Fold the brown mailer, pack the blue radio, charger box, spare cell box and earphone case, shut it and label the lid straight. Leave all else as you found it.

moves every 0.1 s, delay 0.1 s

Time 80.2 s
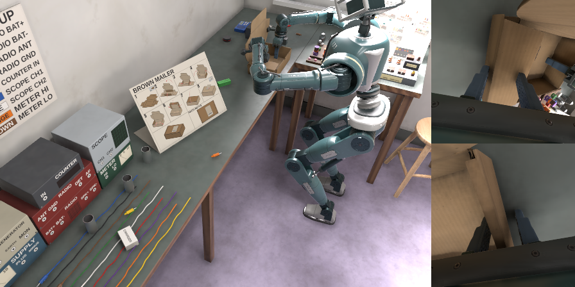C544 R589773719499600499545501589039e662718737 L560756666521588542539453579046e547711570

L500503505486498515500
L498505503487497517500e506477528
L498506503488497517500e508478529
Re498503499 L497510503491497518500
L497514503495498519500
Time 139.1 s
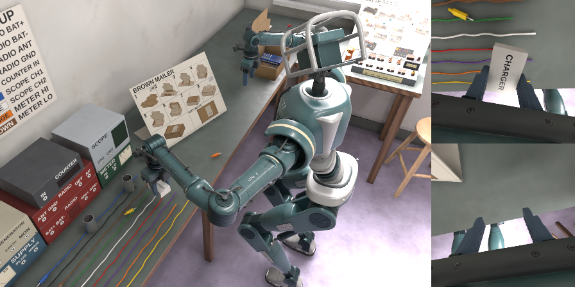C544 R536740604500600500547500588064e603704633 L452748452500600500564501577044e501703397

L530488547501488500500e487487515
L530488546500489500500e484485518
L530488546500490499500e482488521
L530489546500492499500e480490526
L530488546e480488529
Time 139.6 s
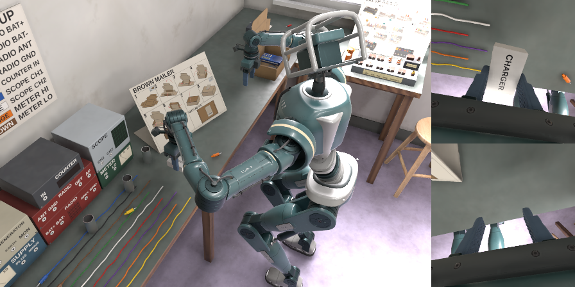C544 R536740604500600500547500588064e603704633 L466743475500600499549501587044e494699405

L524491536
L512496518
L502499504501499499500
hold
hold
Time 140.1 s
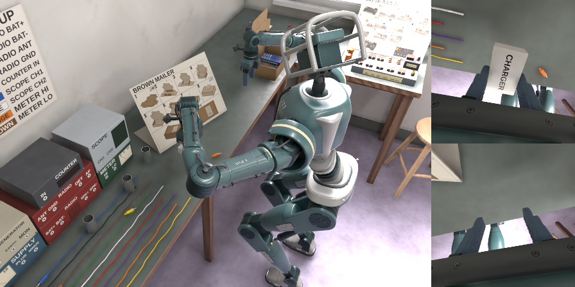C544 R536740604500600500547500588064e603704633 L473740486500600500547500588044e488695414

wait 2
B500499500
B500496500
B499493500
B499490500
B498487500
